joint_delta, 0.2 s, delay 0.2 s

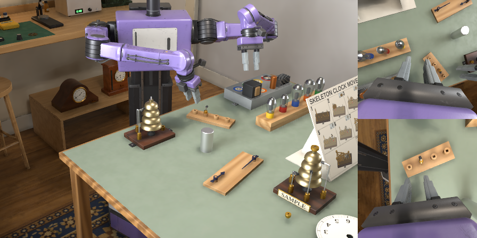R joints 98 6 84 83 94 88 -85, 415 129 117, -27 30 -91, 75 66 -1, 34. L joints 122 93 87 131 53 117 3, 414 363 244, 41 3 -91, 8 -100 1, 34. Torso joints 734. Base. Camera 2053 -203 917, -87 15 -47, 15 99 3

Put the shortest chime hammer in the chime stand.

R466377474367500525346500 L477587546373462542268500 T501
